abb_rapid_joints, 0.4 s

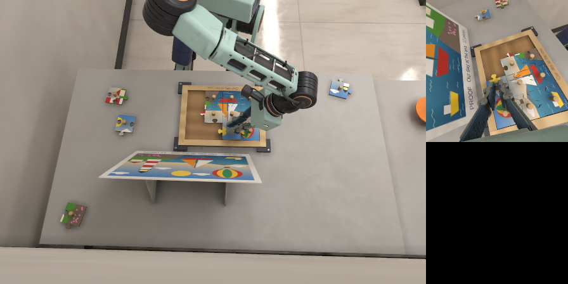R joints -5 76 65 99 -85 96 -9, 417 238 51, 18 -51 -84, -95 -32 -1, 10. Torso joints 389. Base. Camera 775 331 895, -32 -15 -94, -39 92 -1
MoveAbsJ [-5.3,76.4,65.0,98.6,-85.1,96.2,-9.0], vmax, fine, tool0;
g_MoveTo 10.1;
Set_torso [389.2];
Set_base [0.0,0.0,0.0];

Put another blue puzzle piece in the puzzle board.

MoveAbsJ [-5.5,76.7,64.5,98.5,-85.4,95.9,-8.9], vmax, fine, tool0;
g_MoveTo 0.0;
Set_base [0.0,0.2,0.0];
